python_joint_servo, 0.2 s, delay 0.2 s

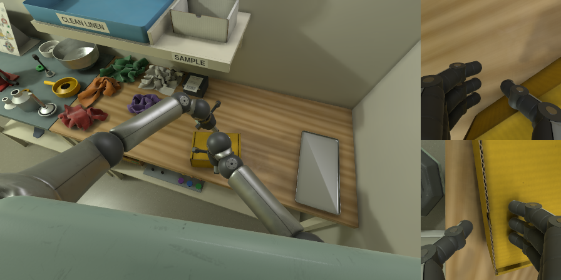R joints 10 1 -46 91 12 -87 30, 470 32 93, 22 2 -97, 97 7 22, 45, tips 0 -32 145, 23 30 146, 0 30 146, -23 30 146. L joints 41 18 -54 65 -46 -47 145, 648 91 79, 36 -10 -93, -58 -81 -14, 24, tips 0 22 145, 23 -20 146, 0 -20 147, -23 -20 147. Torso joints 927. Base. Head 8 59. Camera 122 11 838, 51 8 -86, 15 -99 0
right.servo_j([0.182, 0.016, -0.804, 1.582, 0.209, -1.524, 0.525])
right.gripper.move(0.045)
right.move_thumb(0.000, -0.032, 0.145)
right.move_index(0.023, 0.030, 0.146)
right.move_middle(0.000, 0.030, 0.146)
right.move_ring(-0.023, 0.030, 0.146)
left.servo_j([0.715, 0.308, -0.939, 1.130, -0.809, -0.821, 2.537])
left.gripper.move(0.024)
left.move_thumb(0.000, 0.022, 0.145)
left.move_index(0.023, -0.020, 0.146)
left.move_middle(0.000, -0.020, 0.147)
left.move_ring(-0.023, -0.020, 0.147)
torso.move(0.927)
base.move(0.000, 0.000, 0.000)
head.move(0.147, 1.028)

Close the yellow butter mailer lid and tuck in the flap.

right.servo_j([0.181, 0.047, -0.820, 1.659, 0.207, -1.583, 0.523])
right.gripper.move(0.032)
right.move_thumb(0.000, -0.025, 0.145)
right.move_index(0.023, 0.023, 0.147)
right.move_middle(0.000, 0.023, 0.147)
right.move_ring(-0.023, 0.024, 0.147)
left.servo_j([0.741, 0.354, -0.922, 1.224, -0.854, -0.855, 2.517])
left.gripper.move(0.027)
left.move_thumb(0.000, 0.024, 0.145)
left.move_index(0.023, -0.021, 0.146)
left.move_middle(0.000, -0.021, 0.147)
left.move_ring(-0.023, -0.021, 0.147)
